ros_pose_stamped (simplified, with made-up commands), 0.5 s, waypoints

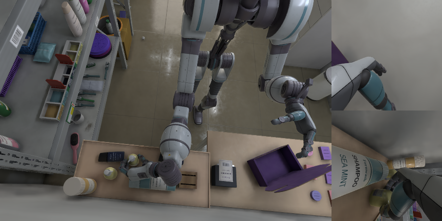R 650 -460 58, -60 -37 -71, 52 -85 0, 47, tips 21 23 153, 30 91 155, 6 91 154. L 570 137 379, 61 -78 15, -79 -61 4, 119, tips 21 13 152, 30 -130 154, 6 -130 154. Base. Camera 760 -348 1045, -37 4 -93, -5 100 6
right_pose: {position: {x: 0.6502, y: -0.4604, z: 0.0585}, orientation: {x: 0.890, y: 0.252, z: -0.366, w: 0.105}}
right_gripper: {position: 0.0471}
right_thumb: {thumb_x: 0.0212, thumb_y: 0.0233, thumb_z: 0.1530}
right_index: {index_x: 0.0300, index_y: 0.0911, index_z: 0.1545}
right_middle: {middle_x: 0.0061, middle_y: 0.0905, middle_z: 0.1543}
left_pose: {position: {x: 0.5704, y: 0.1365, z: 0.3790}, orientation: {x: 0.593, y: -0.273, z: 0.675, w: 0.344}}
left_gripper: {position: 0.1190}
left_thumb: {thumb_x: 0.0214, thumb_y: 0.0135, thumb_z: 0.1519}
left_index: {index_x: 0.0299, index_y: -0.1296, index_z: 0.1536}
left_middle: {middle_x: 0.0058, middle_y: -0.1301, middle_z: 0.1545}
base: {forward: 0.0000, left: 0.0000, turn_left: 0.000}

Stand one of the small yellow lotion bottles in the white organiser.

right_pose: {position: {x: 0.6502, y: -0.4606, z: 0.0842}, orientation: {x: 0.890, y: 0.252, z: -0.366, w: 0.105}}
right_gripper: {position: 0.0325}
right_thumb: {thumb_x: 0.0224, thumb_y: 0.0404, thumb_z: 0.1502}
right_index: {index_x: 0.0292, index_y: 0.0790, index_z: 0.1525}
right_middle: {middle_x: 0.0062, middle_y: 0.0844, middle_z: 0.1526}
base: {forward: 0.0000, left: -0.0002, turn_left: 0.000}
